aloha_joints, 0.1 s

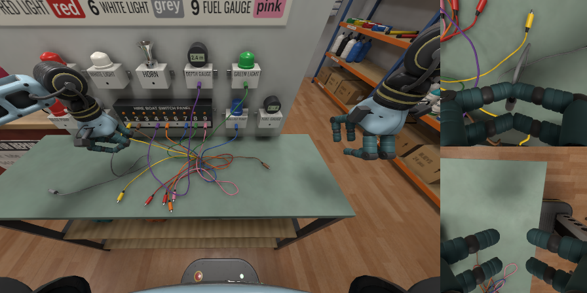R joints 130 76 -105 118 -70 107 41, 375 -318 220, -1 0 -100, -100 -4 1, 25, tips 19 -21 109, 19 21 109, -19 21 109, -19 -20 109. L joints 126 70 -119 108 -77 91 134, 440 329 144, 0 -1 -100, -16 99 -1, 0, tips 19 5 108, 19 -7 109, -19 -6 106, -19 5 105. Torso joints 643. Base. Head 0 48. Camera 131 0 502, 67 0 -74, 0 -100 0
[2.202, 1.217, -2.075, 1.884, -1.337, 1.587, 2.346, 0.00, 0.019, 0.005, 0.108, 0.019, -0.007, 0.109, -0.019, -0.006, 0.106, -0.019, 0.005, 0.105, 2.265, 1.332, -1.831, 2.053, -1.223, 1.866, 0.710, 0.23, 0.019, -0.021, 0.109, 0.019, 0.021, 0.109, -0.019, 0.021, 0.109, -0.019, -0.020, 0.109, 0.643, 0.000, 0.000, 0.000, -0.001, 0.838]

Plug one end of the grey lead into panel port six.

[2.154, 1.333, -2.112, 1.812, -1.432, 1.569, 2.233, 0.00, 0.019, -0.003, 0.102, 0.019, 0.006, 0.099, -0.019, 0.000, 0.101, -0.019, 0.000, 0.102, 2.265, 1.330, -1.831, 2.053, -1.224, 1.866, 0.710, 0.23, 0.019, -0.022, 0.109, 0.019, 0.021, 0.109, -0.019, 0.021, 0.109, -0.019, -0.020, 0.109, 0.643, 0.000, 0.000, 0.000, -0.003, 0.837]
